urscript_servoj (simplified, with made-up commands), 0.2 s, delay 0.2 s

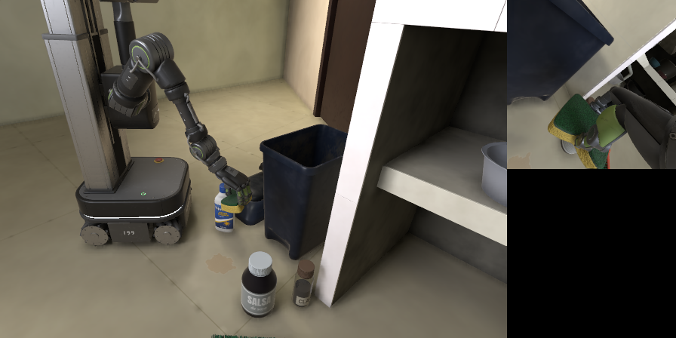R joints 149 28 -21 122 -1 22 -15, 452 -329 356, 7 -2 -100, 94 -34 7, 45, tips 16 11 114, 25 75 114, 7 69 115, -11 72 112, -28 67 99. Torso joints 265. Camera 424 -1157 934, 7 87 -49, 100 -6 4
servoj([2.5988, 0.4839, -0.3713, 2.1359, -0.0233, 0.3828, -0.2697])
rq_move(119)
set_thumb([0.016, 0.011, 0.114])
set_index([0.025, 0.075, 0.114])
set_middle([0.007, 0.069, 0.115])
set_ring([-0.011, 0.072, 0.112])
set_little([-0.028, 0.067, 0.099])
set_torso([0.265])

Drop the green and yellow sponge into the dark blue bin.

servoj([2.8577, 0.2200, -0.3815, 2.1630, 0.0933, 0.1079, -0.2125])
rq_move(164)
set_thumb([0.016, 0.024, 0.113])
set_index([0.025, 0.072, 0.114])
set_middle([0.007, 0.065, 0.114])
set_ring([-0.011, 0.070, 0.111])
set_little([-0.028, 0.065, 0.099])
